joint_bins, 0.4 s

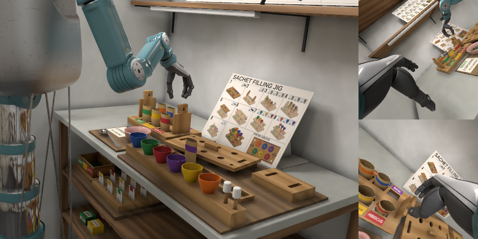R joints -1 23 8 113 0 -84 41, 404 -425 193, 1 0 -100, 73 -68 1, 41, tips 15 19 125, 21 75 126, 4 75 126. L joints 17 31 -28 97 81 -41 -50, 465 101 232, 27 -44 -86, -45 73 -52, 96, tips 15 12 123, 21 -106 124, 4 -106 125. Torso joints 523. Base. Camera -1029 -821 495, 93 25 -26, 28 -96 7

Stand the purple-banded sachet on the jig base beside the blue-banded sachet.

57 134 180 162 162 155 114 110 128 128 128 128 128 128 128 128 128 128 128 128 128 128 128 128 255 128 128 128 128 128 128 128 128 128 128 128 128 128
